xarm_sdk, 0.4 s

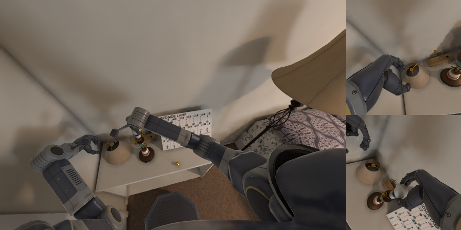R 493 107 373, 0 0 -100, 90 43 0, 38, tips 12 19 124, 25 72 126, 7 72 126, -10 43 56, -22 41 51. L 463 328 323, 4 -20 -98, -99 -17 0, 44, tips 15 -17 124, 24 -76 126, 6 -77 126, -10 -40 66, -21 -39 59. Base. Camera 109 -17 921, 62 -15 -77, -23 -97 0
right.set_servo_cartesian([492.5, 106.5, 373.0, -179.9, 0.1, 115.7])
right.set_gripper_position(334)
right.move_thumb(12.2, 19.0, 124.4)
right.move_index(24.6, 71.9, 125.7)
right.move_middle(6.7, 71.6, 125.6)
right.move_ring(-9.9, 43.0, 55.6)
right.move_little(-21.6, 41.5, 50.6)
left.set_servo_cartesian([462.6, 328.0, 323.2, -180.0, -11.9, -80.1])
left.set_gripper_position(392)
left.move_thumb(14.8, -17.1, 123.9)
left.move_index(23.8, -76.1, 125.5)
left.move_middle(6.1, -76.5, 125.6)
left.move_ring(-10.2, -39.9, 66.3)
left.move_little(-21.2, -39.5, 59.1)
base.move(0.0, 0.0, 0.0)

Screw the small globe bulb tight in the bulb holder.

right.set_servo_cartesian([491.4, 107.3, 374.4, -179.8, 0.1, 106.1])
right.set_gripper_position(196)
right.move_thumb(20.4, 33.1, 122.4)
right.move_index(23.5, 65.0, 124.4)
right.move_middle(6.1, 66.7, 124.0)
right.move_ring(-10.0, 43.2, 55.4)
right.move_little(-21.0, 40.7, 51.1)
left.set_servo_cartesian([462.3, 327.9, 323.3, -180.0, -11.9, -80.1])
left.set_gripper_position(394)
left.move_thumb(14.2, -17.2, 123.9)
left.move_index(23.8, -75.9, 125.5)
left.move_ring(-10.3, -39.8, 66.3)
left.move_little(-20.9, -39.6, 58.9)
base.move(0.2, -0.1, 0.0)
